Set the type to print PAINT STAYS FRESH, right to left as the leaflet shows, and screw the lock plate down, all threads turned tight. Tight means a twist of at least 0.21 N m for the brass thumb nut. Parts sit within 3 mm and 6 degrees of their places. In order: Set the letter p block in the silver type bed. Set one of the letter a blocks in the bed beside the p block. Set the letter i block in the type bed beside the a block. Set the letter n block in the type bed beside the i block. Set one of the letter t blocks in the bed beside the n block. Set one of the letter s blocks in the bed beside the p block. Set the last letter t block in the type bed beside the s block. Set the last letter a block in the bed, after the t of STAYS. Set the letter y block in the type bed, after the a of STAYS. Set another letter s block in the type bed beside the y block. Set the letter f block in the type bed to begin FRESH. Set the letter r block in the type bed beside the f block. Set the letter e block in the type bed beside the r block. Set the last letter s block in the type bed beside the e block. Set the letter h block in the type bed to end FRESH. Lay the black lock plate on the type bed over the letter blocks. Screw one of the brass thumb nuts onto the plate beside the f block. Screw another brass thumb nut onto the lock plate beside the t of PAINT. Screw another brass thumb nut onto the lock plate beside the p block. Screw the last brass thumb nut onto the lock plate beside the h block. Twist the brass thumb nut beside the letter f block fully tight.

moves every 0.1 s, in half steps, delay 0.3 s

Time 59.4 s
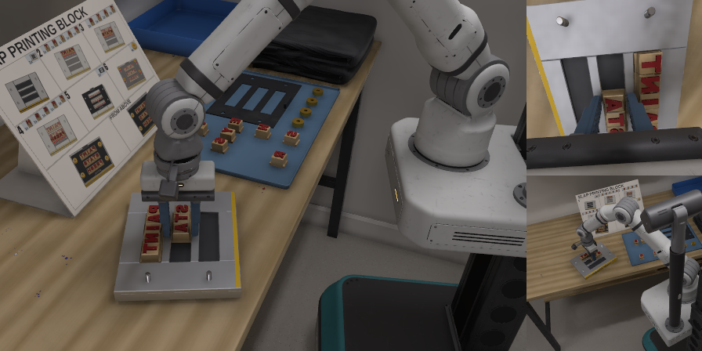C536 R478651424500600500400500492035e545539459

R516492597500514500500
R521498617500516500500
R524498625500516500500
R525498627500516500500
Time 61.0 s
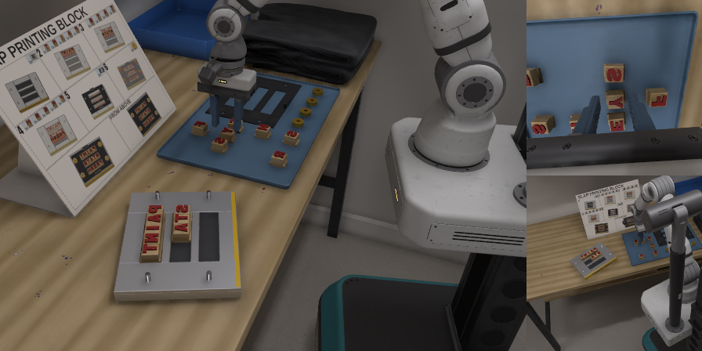C536 R493652507500600500405500530038e555525499

hold
hold
R500512500
R500524500500500500494
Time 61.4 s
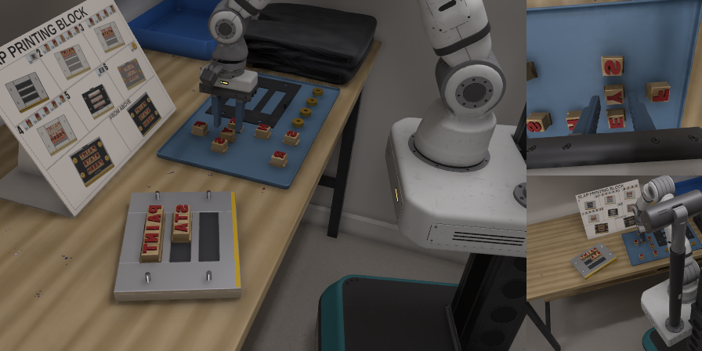C536 R493652508500600500405500531038e554526499

R500528500
R500520500
R500510500
hold
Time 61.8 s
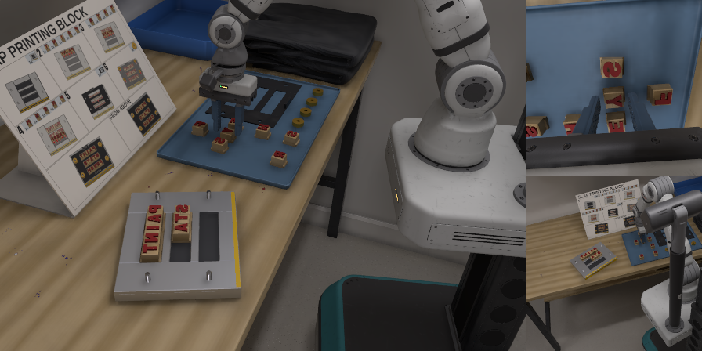C536 R493656508501600500405501531032e552527499

hold
R500500500500500500487
hold
hold
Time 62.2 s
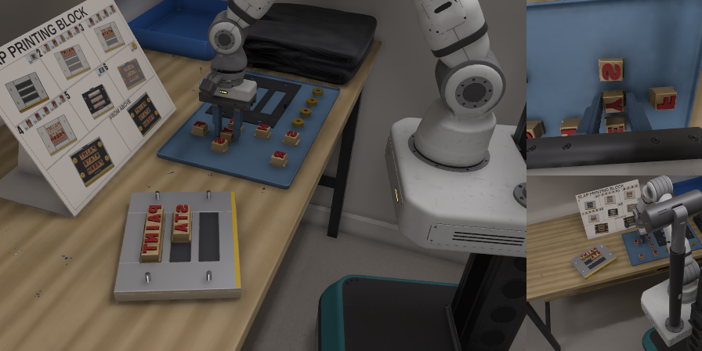C536 R492657508500600500405500531032e551528500

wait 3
R500482500
R500464500
R500446497
R499442487500498500500
